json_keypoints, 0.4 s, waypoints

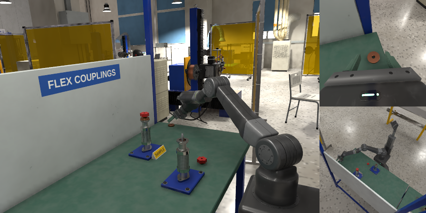R 767 -528 54, 75 -14 -64, -19 -98 -1, 73. Base. Camera 11 912 580, 50 -83 -26, -86 -50 -5
{"arm": {"points": [677.1, -511.2, 131.1, 776.1, -482.0, 54.2, 758.8, -573.6, 53.6]}, "base": [0.0, 0.0, 0.000]}

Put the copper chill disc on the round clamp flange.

{"arm": {"points": [690.1, -513.9, 108.1, 789.1, -484.7, 31.2, 771.8, -576.4, 30.6]}, "base": [-0.1, -0.1, 0.000]}
